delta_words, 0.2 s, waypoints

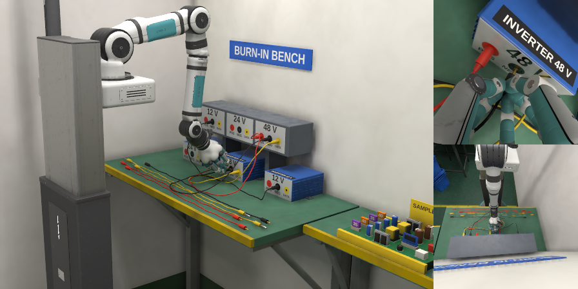R 32 698 2296, 51 74 43, 44 21 -87, 8, tips 0 -12 146, 9 -3 145, 6 8 145, -6 12 147, -11 -5 146. Base. Camera 752, 0 25 97, 100 -1 0

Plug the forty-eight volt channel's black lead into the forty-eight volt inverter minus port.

R right 7 away 5 close 8t500504498i495502497m497496497r503492495l507504496 B500500500
